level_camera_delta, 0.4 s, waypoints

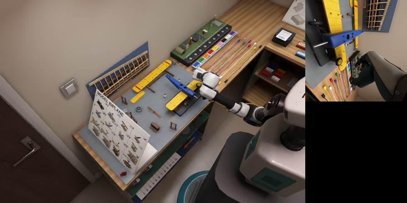R 266 1038 889, 45 67 59, -86 13 50, 23, tips 15 18 125, 15 70 125, 6 43 74, -10 40 66, -21 39 60. Base. Camera 2071, -3 82 57, 100 4 0

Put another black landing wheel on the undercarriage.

R503497491510475474492t500505499i500498500m500500501r500501500l500500499 B500500500
